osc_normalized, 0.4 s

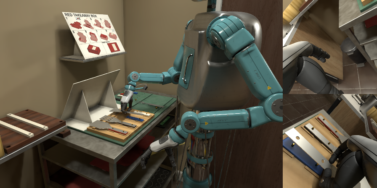R 423 -126 921, 0 0 -100, 50 87 0, 6, tips 18 31 106, 18 61 107, 6 44 68. L 270 330 904, 0 0 -100, -100 0 0, 96, tips 15 12 123, 21 -106 124, 4 -106 125. Base. Camera 347 1008 1432, -1 -95 -32, -100 1 0

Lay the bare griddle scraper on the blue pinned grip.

[0.000, -0.001, -0.077, -0.042, -0.082, 0.000, 0.92, 0.000, 0.000, 0.000, 0.000, 0.000, 0.000, 0.000, 0.000, 0.000, 0.000, 0.000, 0.000, 0.000, 0.000, 0.000, -1.00, 0.000, 0.000, 0.000, 0.000, 0.000, 0.000, 0.000, 0.000, 0.000, 0.000, 0.000, 0.000]
